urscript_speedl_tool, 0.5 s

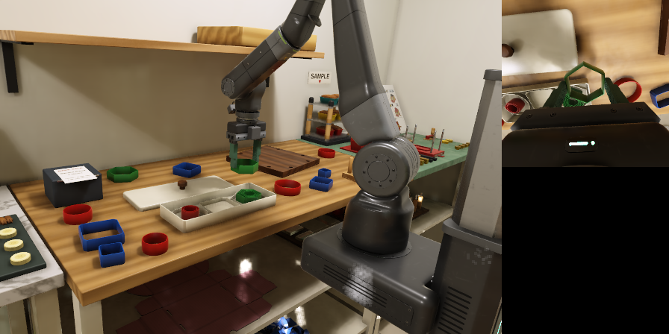R 2 318 1060, 0 100 0, 78 0 62, 72. Base. Camera 1270, 2 30 95, 100 -6 0

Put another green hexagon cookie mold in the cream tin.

speedl(in_tool([-0.139, -0.076, 0.004, 0.01, 0.00, -0.08]), a=5)
rq_move(96)
set_base([0.000, 0.000, 0.000])
